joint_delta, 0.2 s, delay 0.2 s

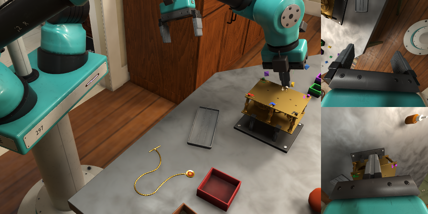R joints -29 61 66 -29 46 141, 785 101 116, 33 11 -94, 94 -14 31, 0. L joints -13 13 135 3 11 93, 469 174 141, 36 -41 -84, -92 -4 -38, 94. Camera 737 -627 564, -30 71 -64, 92 39 1

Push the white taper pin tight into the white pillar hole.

R506497507481512546500 L498500501494499508500
